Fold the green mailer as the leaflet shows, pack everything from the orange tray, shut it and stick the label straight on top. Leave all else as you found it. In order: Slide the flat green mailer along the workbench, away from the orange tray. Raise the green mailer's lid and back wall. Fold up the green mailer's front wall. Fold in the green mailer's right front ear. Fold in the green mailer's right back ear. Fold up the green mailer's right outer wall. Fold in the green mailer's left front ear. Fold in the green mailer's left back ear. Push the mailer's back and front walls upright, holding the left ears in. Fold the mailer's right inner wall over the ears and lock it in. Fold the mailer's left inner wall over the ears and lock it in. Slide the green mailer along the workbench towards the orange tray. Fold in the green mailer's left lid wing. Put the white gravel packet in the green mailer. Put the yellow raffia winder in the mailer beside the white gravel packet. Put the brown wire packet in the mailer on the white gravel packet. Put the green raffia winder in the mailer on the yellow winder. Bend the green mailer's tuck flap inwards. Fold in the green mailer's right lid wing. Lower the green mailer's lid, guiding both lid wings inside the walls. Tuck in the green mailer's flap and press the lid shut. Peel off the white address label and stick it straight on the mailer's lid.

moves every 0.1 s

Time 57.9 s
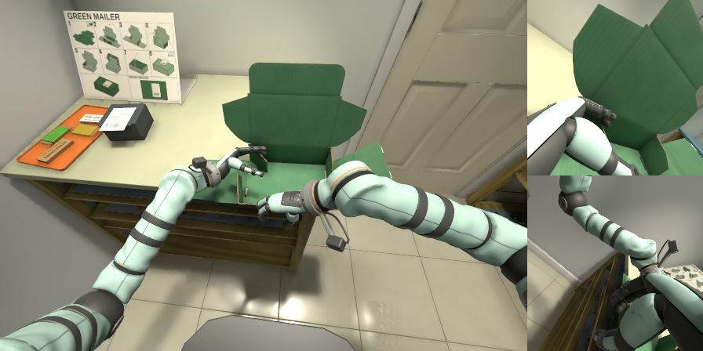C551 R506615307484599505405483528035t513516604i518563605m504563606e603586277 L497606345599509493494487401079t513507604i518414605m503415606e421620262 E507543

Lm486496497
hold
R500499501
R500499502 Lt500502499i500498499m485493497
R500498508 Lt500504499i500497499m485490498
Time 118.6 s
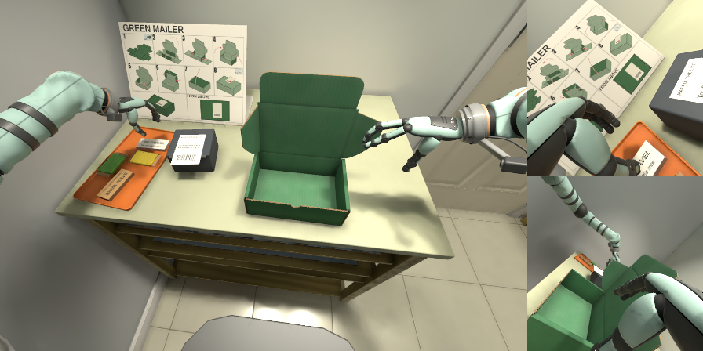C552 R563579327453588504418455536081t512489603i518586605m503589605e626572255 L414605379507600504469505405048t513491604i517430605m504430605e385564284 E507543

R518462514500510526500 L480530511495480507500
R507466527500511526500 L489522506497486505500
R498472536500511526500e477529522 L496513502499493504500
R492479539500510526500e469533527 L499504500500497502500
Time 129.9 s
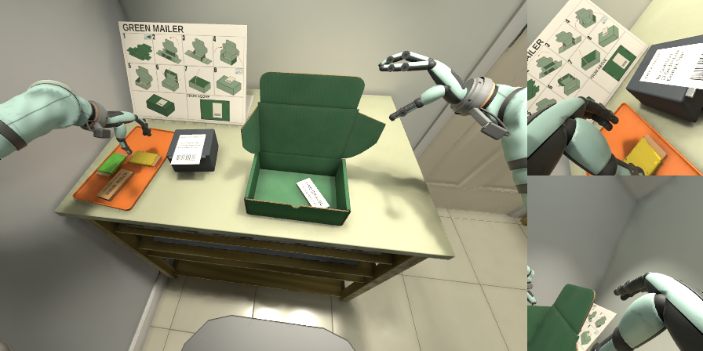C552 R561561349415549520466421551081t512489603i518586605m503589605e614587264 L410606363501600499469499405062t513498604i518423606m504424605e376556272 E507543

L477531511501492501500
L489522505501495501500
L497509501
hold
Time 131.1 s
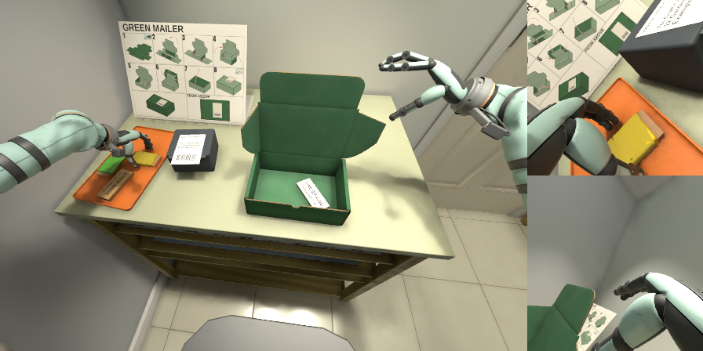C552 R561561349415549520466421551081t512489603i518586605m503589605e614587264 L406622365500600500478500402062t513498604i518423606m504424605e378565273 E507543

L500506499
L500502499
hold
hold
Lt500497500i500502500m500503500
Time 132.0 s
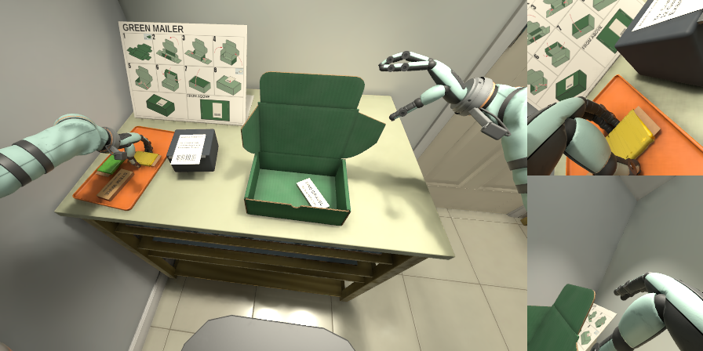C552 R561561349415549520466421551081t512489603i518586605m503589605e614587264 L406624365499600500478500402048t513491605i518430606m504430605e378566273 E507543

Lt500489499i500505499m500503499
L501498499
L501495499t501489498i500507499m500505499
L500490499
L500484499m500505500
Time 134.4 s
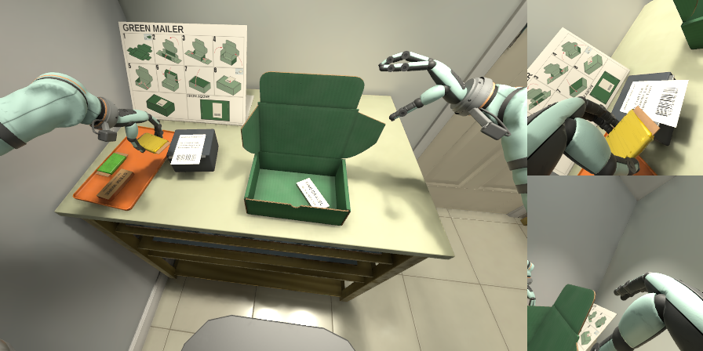C552 R561561349415549520466421550081t512489603i518586605m503589605e614587264 L429597353499600501451500413044t513489604i517432605m503432606e376553272 E507543

L559499466499516499500
L559498466500516499500
L560498466500516499500
L560498466499516499500
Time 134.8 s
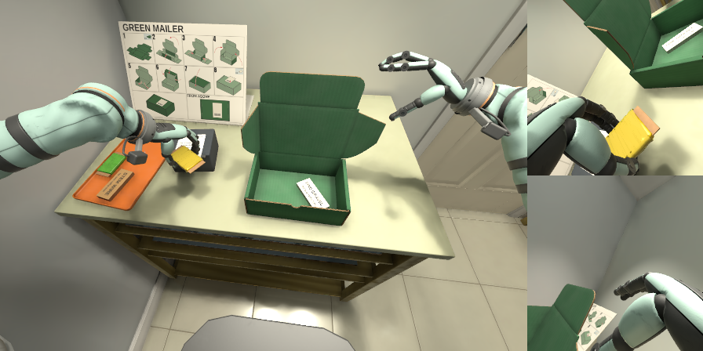C552 R561561349415549520466421550081t512489603i518586605m503589605e614587264 L455597339500600501432500427044t513489604i517432605m503432606e380557278 E507543

L561498468499516499500
L561498472500517500500
L563498483500517500500
L565499496500515499500
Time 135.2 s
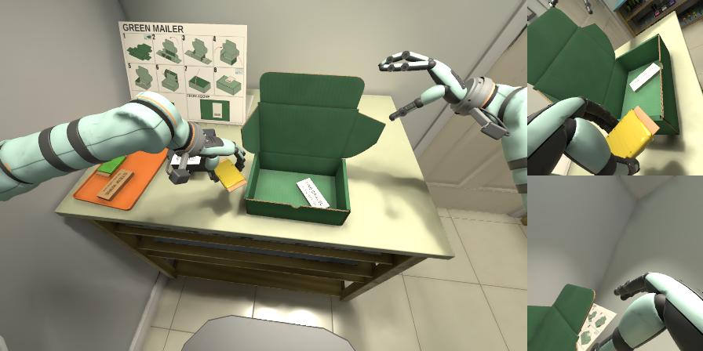C552 R561561349415549520466421551081t512489603i518586605m503589605e614587264 L479597328499600500418500443044t513489604i517432605m503432606e394564293 E507543

L565503507500513499500
L559511514500510499500
L541531512500506499500e541530510
L522549507
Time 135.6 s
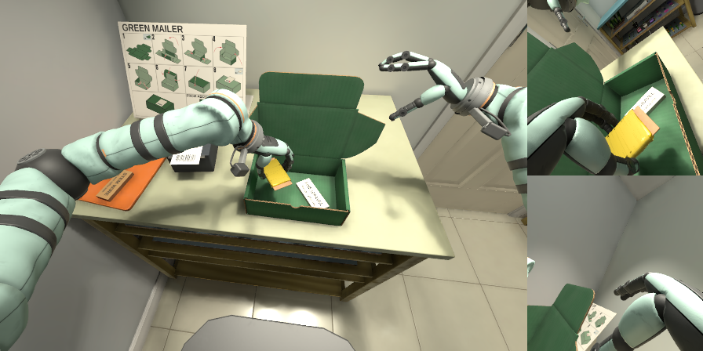C552 R561561349415549520466421551081t512489603i518586605m503589605e613587263 L507605333500600499409499460044t513489604i517432605m503432606e415572304 E507543

L508548502
L500536500
L498523499
L499513499
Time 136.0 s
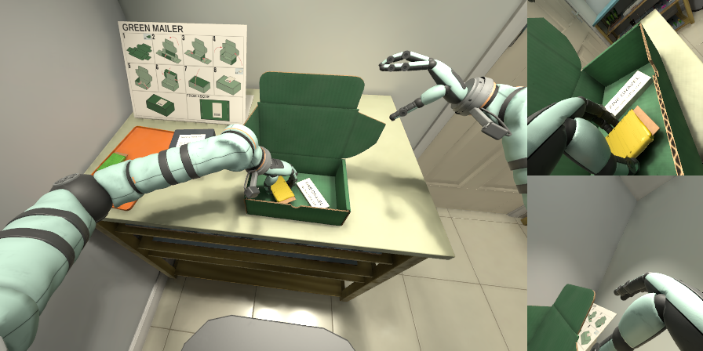C552 R561561349415549520466421550081t512489603i518586605m503589605e614587264 L510621333500600499408500460044t513489604i517432605m503432606e419583301 E507543

L499505500
hold
L499499499
hold
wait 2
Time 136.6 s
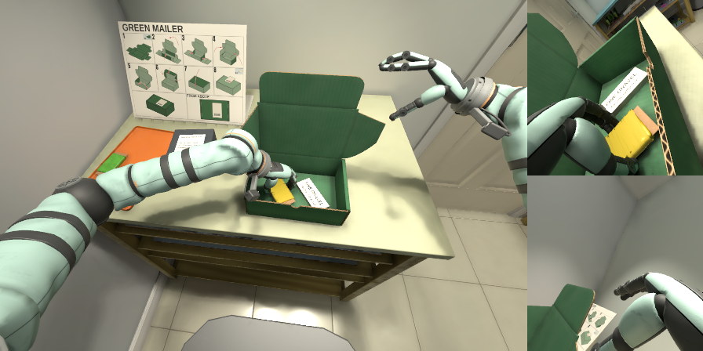C552 R561561349415549520466421550081t512489603i518586605m503589605e614587264 L510623333500600500409500460044t513489604i517432605m503432606e419584300 E507543

hold
L498498500
hold
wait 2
Lt500494500i500503500m500502500
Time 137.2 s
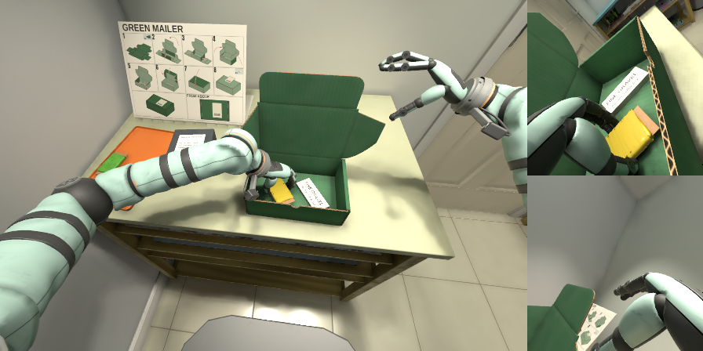C552 R561561349415549520466421551081t512489603i518586605m503589605e614587264 L509623334500600500409500460044t513489604i517432605m503432606e419584300 E507543

Lt500499500i500501500m500501500
Lt500501500i500499500m500499500
Lt500502500i500498500m500498500
Lt500502500i500497500m500497500
Lt500503500i500497500m500497500
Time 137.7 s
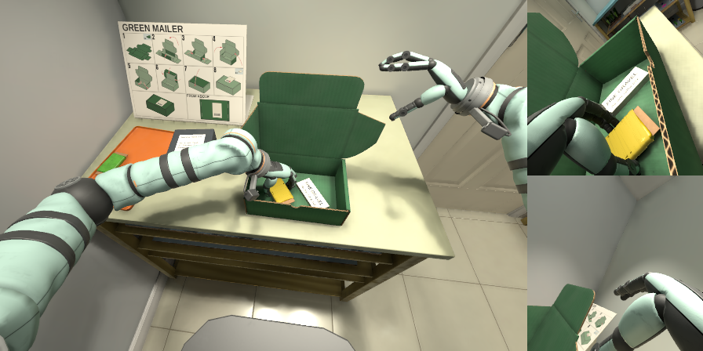C552 R561561349415549520466421551081t512489603i518586605m503589605e614587264 L509623334500600500409500460048t513491604i517430606m503430606e419584300 E507543

Lt500506500i500495500m500495500
hold
hold
hold
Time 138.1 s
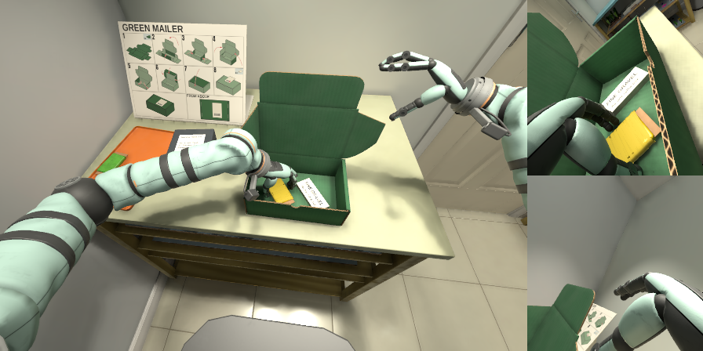C552 R561561349415549520466421550081t512489603i518586605m503589605e614587264 L509623334500600500409500460058t513496604i517425606m503425606e419584300 E507543

L499487499
L499467499
L497455498
L494452497
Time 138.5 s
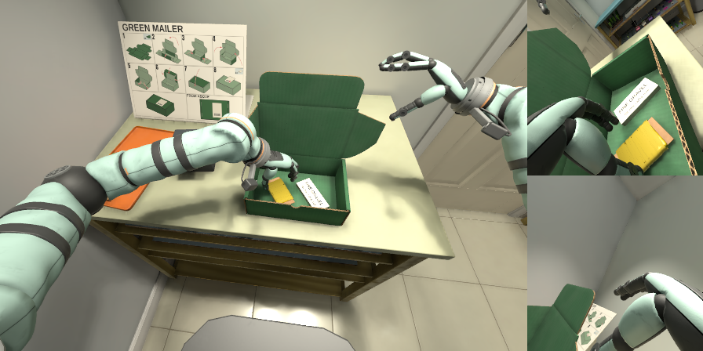C552 R561561349415549520466421550081t512489603i518586605m503589605e614587264 L509611333501600500409500459059t513497604i517425606m503425606e417577303 E507543

L484458494500496500500t500499500
L470469489500490500500t500494500i500502500m500502499
L460482486500483500500t500497500i500501500
L455492485499476500500t500497500m500501500
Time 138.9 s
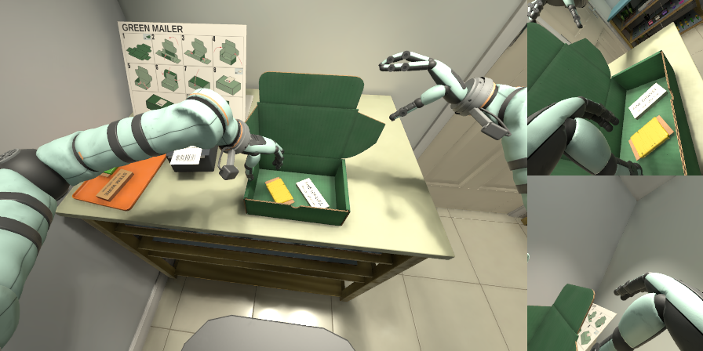C552 R561561349415549520466421550081t512489603i518586605m503589605e614587264 L497598330501600501416501446055t513493604i517426606m503426605e406567301 E507543

L453498487499473500500t500494500i500504500m500503500
L452500491500472500500t500501500i500502500m500501500e466490476
L451500495500471501500e469489476
L451500500499471501500t500503500
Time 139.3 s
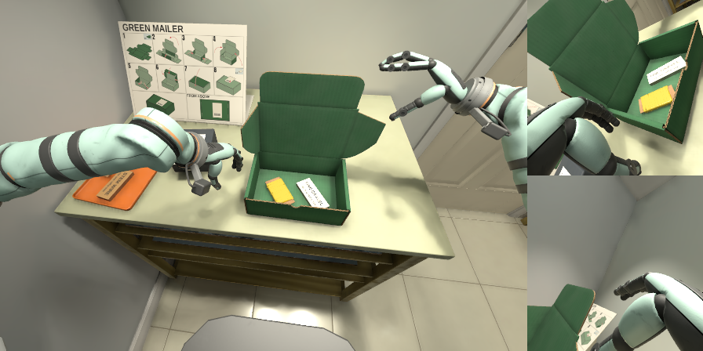C552 R561561349415549520466421550081t512489603i518586605m503589605e614587264 L476597326501600501446501416052t513492605i517428606m503428605e390561291 E507543

L451500504499472500500
L451500506500472500500
L451501507500471501500
L452500507500471501500
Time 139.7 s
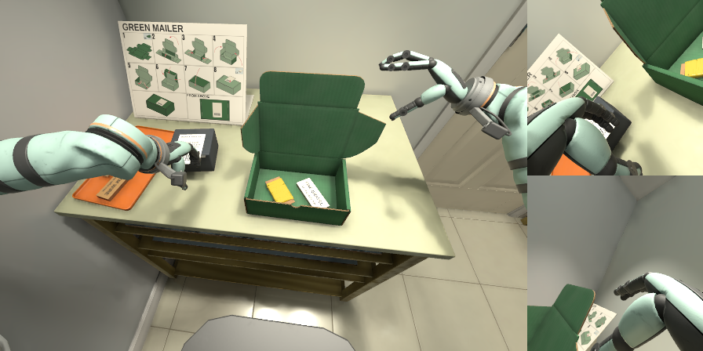C552 R561561349415549520466421550081t512489603i518586605m503589605e614586264 L455598328501600500486500401053t513494605i517428606m503428605e380553280 E507543

L452500507500472501500
L451500507500472501500
L452500507500472500500
L451500507500471500500
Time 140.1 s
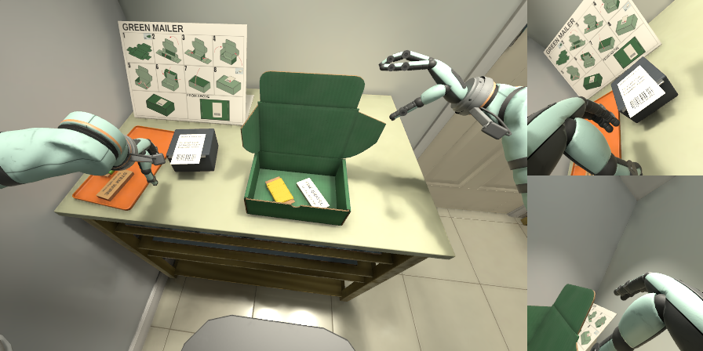C552 R561561349415549520466421550081t512489603i518586605m503589605e614587264 L434598331501600500529500404053t513494605i517428606m503428605e375545271 E507543

L451500507500471501500
L452500507500472501500
L452503507499472501500
L453507508499472501500
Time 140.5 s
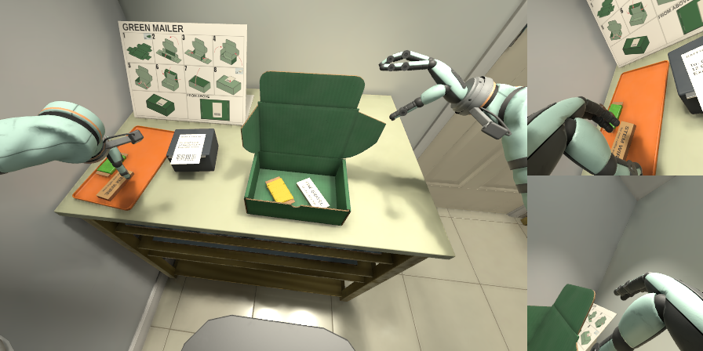C552 R561561349415549520466421550081t512489603i518586605m503589605e614587264 L413599335501600500567499425053t513494605i517428606m503428605e374541266 E507543

L457514509500471501500
L464526509500471501500
L474531508500475501500
L484527506500481501500
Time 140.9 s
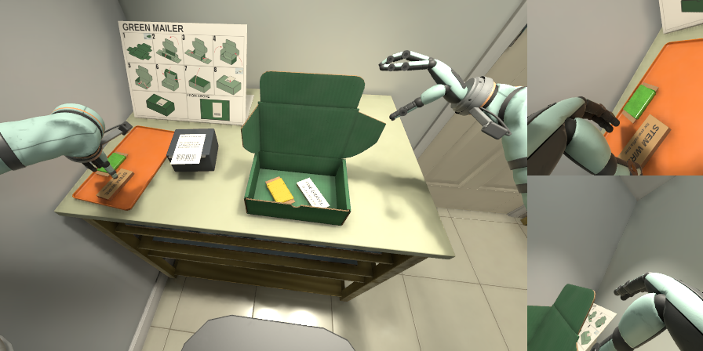C552 R561561349415549520466421551081t512489603i518586605m503589605e614586264 L397609339501600500591499459053t513494605i517428606m503427605e375547270 E507543

L491517503501488501500
L497506500
hold
hold
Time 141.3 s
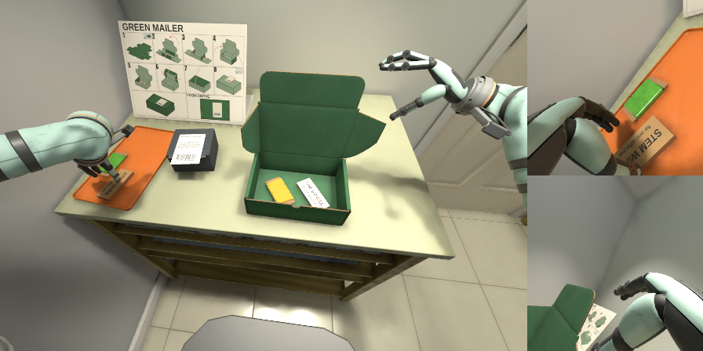C552 R561561349415549520466421550081t512489603i518586605m503589605e614586264 L394614340500600501595500469053t513494605i517428606m503427605e376550272 E507543

hold
hold
L500499500
L501499500
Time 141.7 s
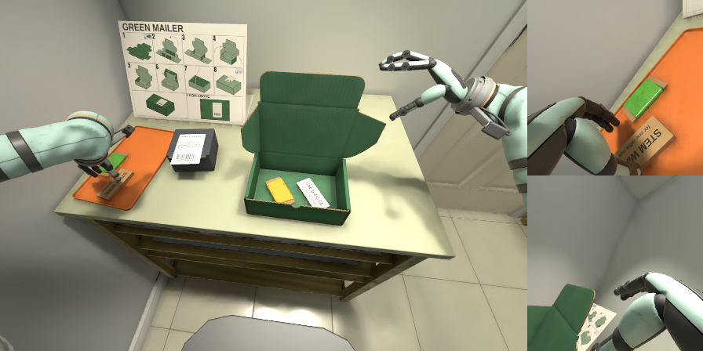C552 R561561349415549520466421551081t512489603i518586605m503589605e614586264 L394614340500600501595500469053t513494605i517428606m503427605e376551272 E507543

L501499499
hold
hold
L501511499499500500500t500499500
L501522499499501500500m500501500
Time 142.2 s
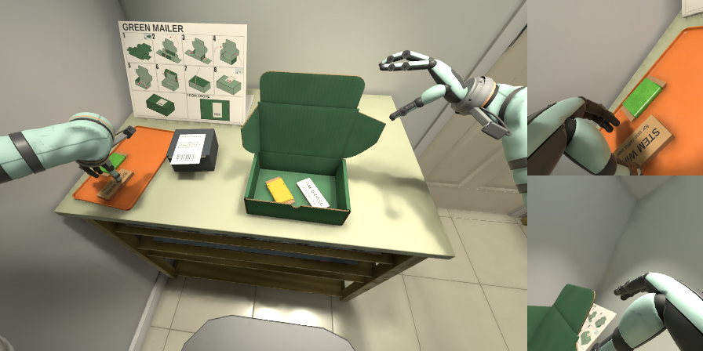C552 R561561349415549520466421550081t512489603i518586605m503589605e614586264 L395615340500600500595500469053t513494605i517428606m503427605e376552273 E507543

L500520499
L500513499
L500506499
L500502499
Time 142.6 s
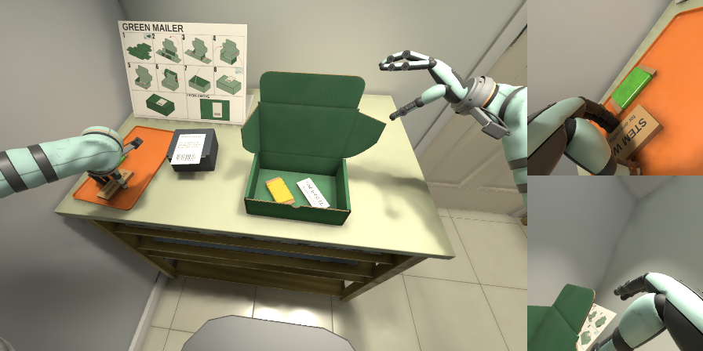C552 R561561349415549520466421551081t512489603i518586605m503589605e614586264 L395623340500600499595500468052t513493605i517428606m503428605e377556273 E507543

hold
hold
Lt500498500i500502500m500503500
Lt500492500i500508500m500508500
Lt500499500i500501500m500502500
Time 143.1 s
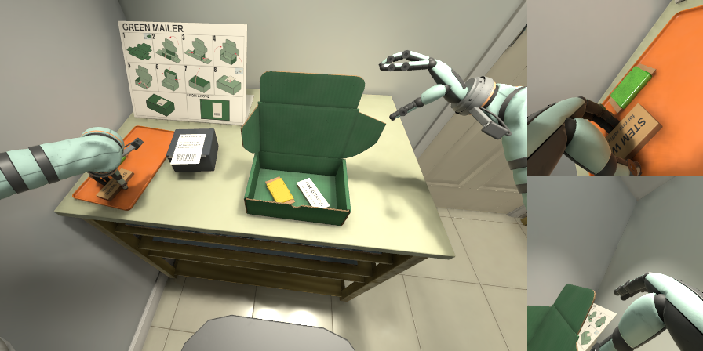C552 R561561349415549520466421551081t512489603i518586605m503589605e614586264 L395624340500600500595500468048t513491605i517430606m503431605e377556273 E507543

Lt500494500i500503500m500501500
Lt500490499i500505499m500503500
Lt501488498i500508499
Lt501490498i500507499m500505499
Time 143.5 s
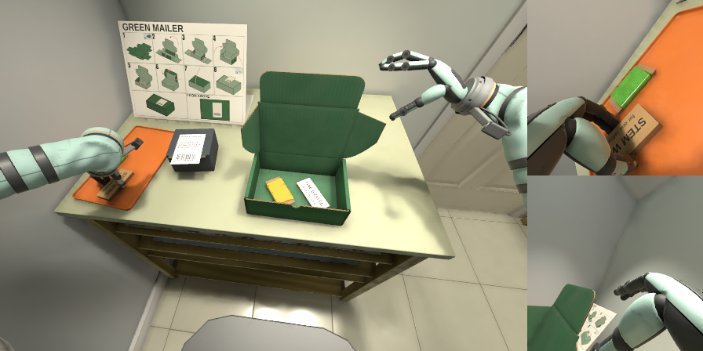C552 R561561349415549520466421551081t512489603i518586605m503589605e614586264 L395624340500600500595500468038t513485604i517434605m503434605e377556273 E507543

Lt501490498i500508499m500505499
hold
L500495499
L500490499
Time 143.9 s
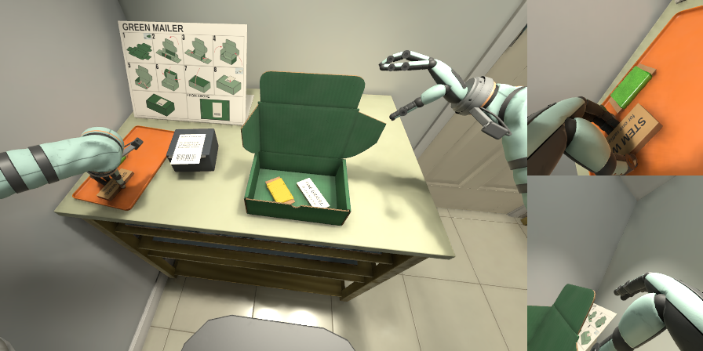C552 R561561349415549520466421551081t512489603i518586605m503589605e614586264 L395623340500600500595500468037t513484604i518435605m503435605e377556273 E507543

L501484499
L501480499
L500482499
L500487499
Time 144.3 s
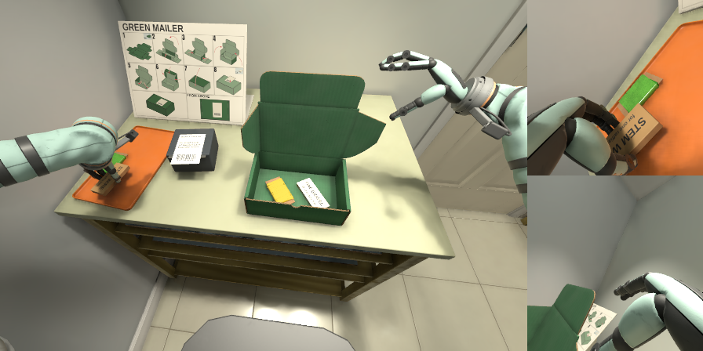C552 R561561349415549520466421550081t512489603i518586605m503589605e614587264 L395616340500600500595500468037t513485604i518435605m503435605e376552273 E507543

L500492499
hold
hold
L508479495500512500500
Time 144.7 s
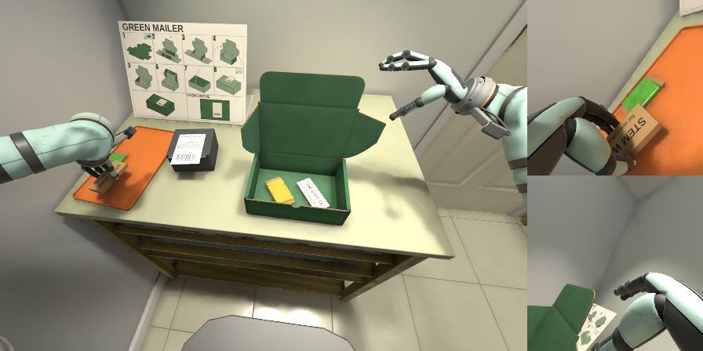C552 R561561349415549520466421551081t512489603i518586605m503589605e614586264 L395615340500600500595500468037t513485604i518435605m503435605e376551272 E507543

L518460490500523500500
L528459488500526500500
L536467488500527500500
L543480490500527499500
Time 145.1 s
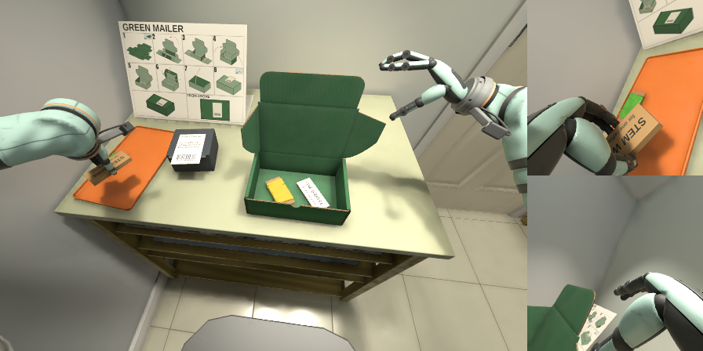C552 R561561349415549520466421550081t512489603i518586605m503589605e614587264 L406600336499600500576500435037t513485604i518435605m503435605e374542267 E507543

L548490491500527499500
L550495491500527500500
L551498491500527500500
L551498491500527499500
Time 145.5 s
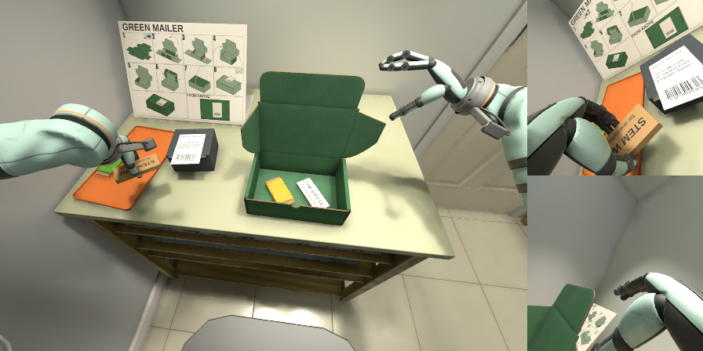C552 R561561349415549520466421551081t512489603i518586605m503589605e614586264 L428597332499600500544500410037t513485604i518435605m503435605e375545270 E507543

L551498490500527499500
L551498490500527499500
L551499491500527499500
L551498491500527499500t499490498
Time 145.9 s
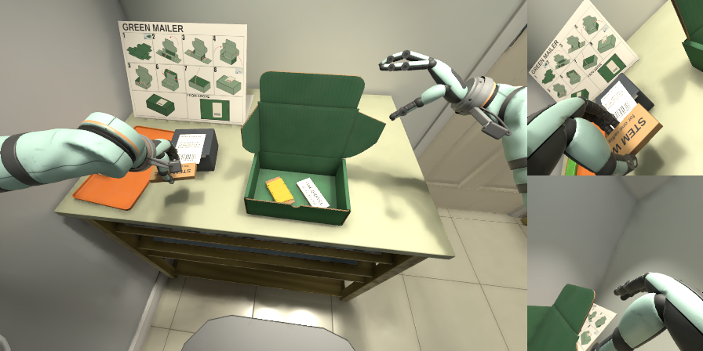C552 R561561349415549520466421551081t512489603i518586605m503589605e614586264 L450597329500600500504500400037t513485604i518435605m503435605e380553280 E507543

L551498490500527500500
L551498491500528500500
L551498492500527499500
L551498494500527499500
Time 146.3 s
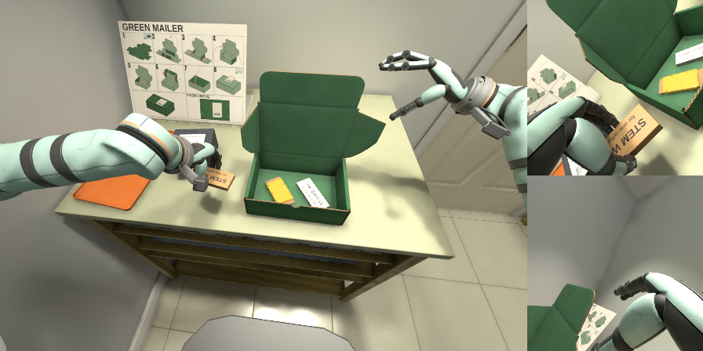C552 R561561349415549520466421551081t512489603i518586605m503589605e614586264 L472597326499600500463500407037t512485604i518435605m503435605e391561291 E507543

L551499496500527499500
L551499499500527499500t501490499
L551498502500527499500
L551498503500527499500
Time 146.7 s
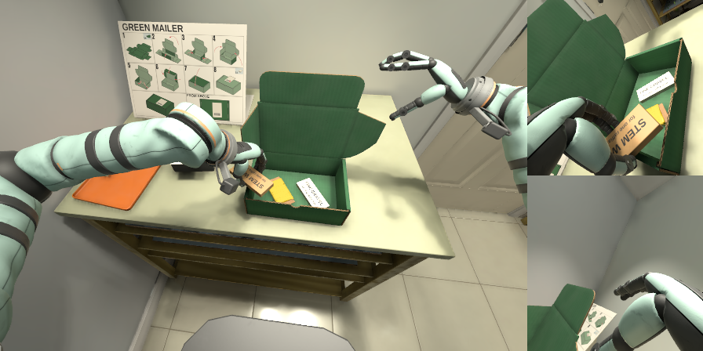C552 R561561349415549520466421551081t512489603i518586605m503589605e614586264 L495597326499600500429500430037t512485604i518435605m503435605e406567301 E507543

L551498504500526499500
L551498505500523499500
L550500505500517499500
L548506504501509499500
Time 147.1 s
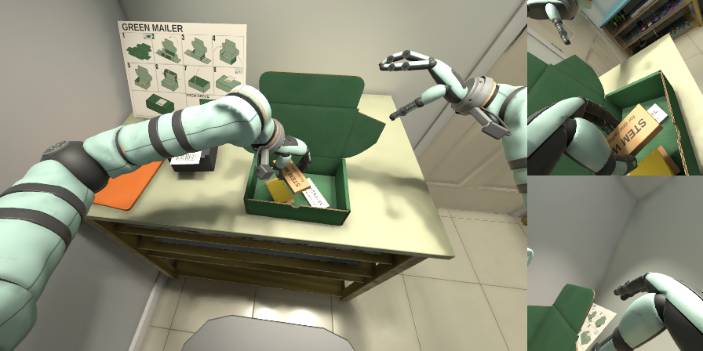C552 R561561349415549520466421551081t512489603i518586605m503589605e614586263 L517598328499600499410499457037t512485604i518435605m503435605e425569308 E507543

L543515503501503499500
L528530502
L513540501e514530490
L504537499t502490498i500506499
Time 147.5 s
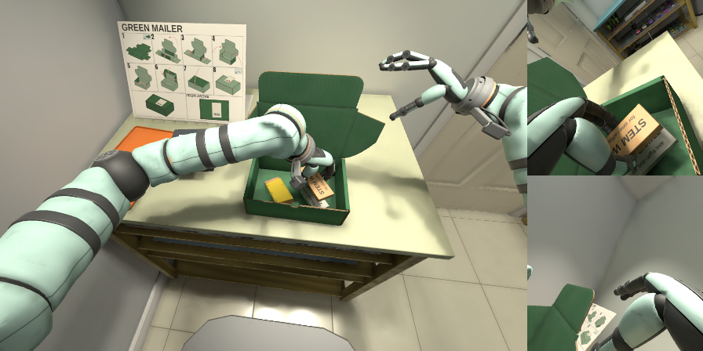C552 R561561349415549520466421551081t512489603i518586605m503589605e613586264 L530610330500600500408499460037t512485604i518435605m503435605e437577308 E507543

L500528499
L499518499
L499511499
L499505499
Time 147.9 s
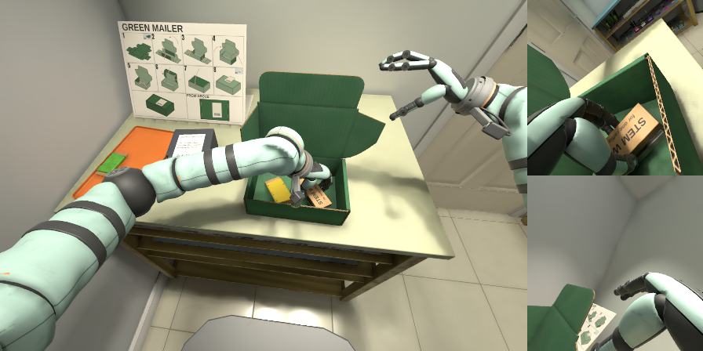C552 R561561349415549520466421550081t512489603i518586605m503589605e614586264 L531620330500600500408500460037t513485604i518435605m503435605e438583305 E507543

hold
hold
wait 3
L498497499
hold
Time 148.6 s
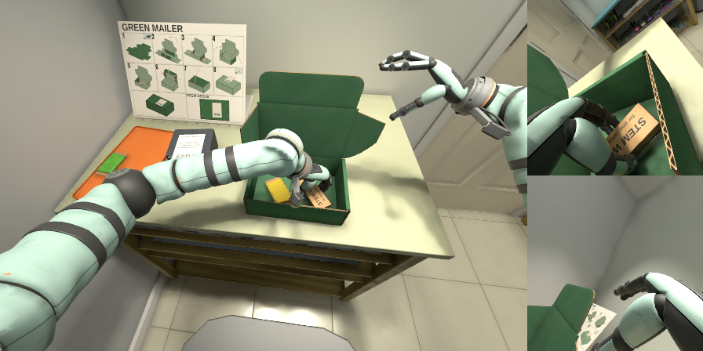C552 R561561349415549520466421551081t512489603i518586605m503589605e614587264 L531620330500600500409500460037t513485604i518435605m503435605e438584305 E507543

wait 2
Lt500495500i500503500m500502500
Lt499500500i500501500m500501500
Lt500501500i500499500m500499500
Lt500501500i500498500m500498500
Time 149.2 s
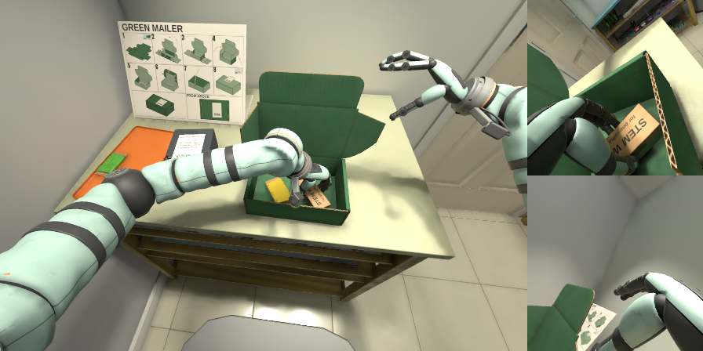C552 R561561349415549520466421550081t512489603i518586605m503589605e614587264 L531620330500600500409500460040t513487604i518434605m503434605e438583305 E507543

Lt500502500i500497500m500497500
Lt500502500i500497500m500497500
Lt500505500i500496500m500496500
L499499499
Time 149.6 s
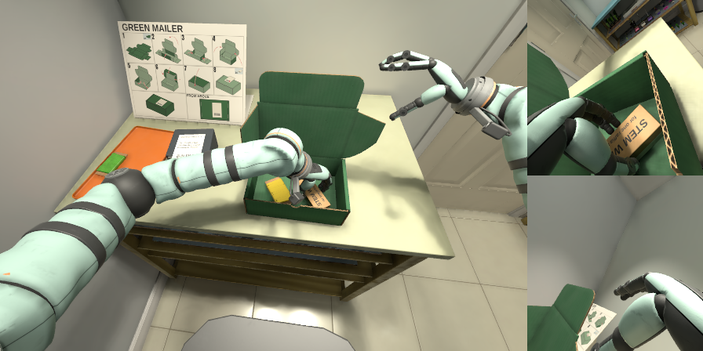C552 R561561349415549520466421550081t512489603i518586605m503589605e614586264 L531620330500600500409500460047t513490604i518430605m503430605e438583305 E507543

hold
Lt500502500
L499485499
L499462499
L492451498
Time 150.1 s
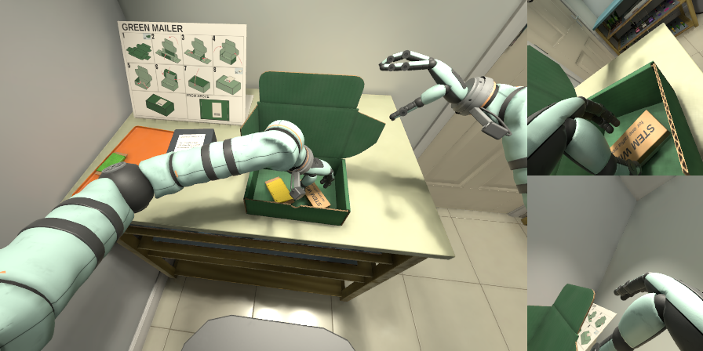C552 R561561349415549520466421551081t512489603i518586605m503589605e614586264 L531613330500600500409500459050t513492604i518429605m503429605e437579307 E507543

L480452496
L465464495500498500500t500505500i500495500m500495500
L452481495500494500500
L445493494499487500500
